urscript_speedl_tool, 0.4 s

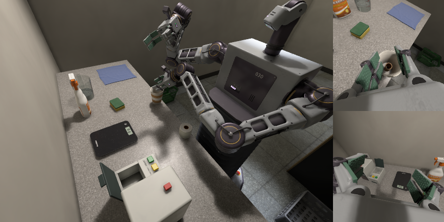R -34 244 670, -51 34 -79, -66 43 61, 112. L -24 549 813, -63 68 39, 19 -35 92, 42. Camera 708, 4 69 72, 100 -6 0

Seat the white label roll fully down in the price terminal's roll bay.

speedl(in_tool([0.000, 0.000, 0.000, 0.00, 0.00, 0.00]), a=5) # right
rq_move(0) # right
speedl(in_tool([-0.033, -0.056, -0.072, 0.07, -0.01, 0.00]), a=5) # left
rq_move(129) # left
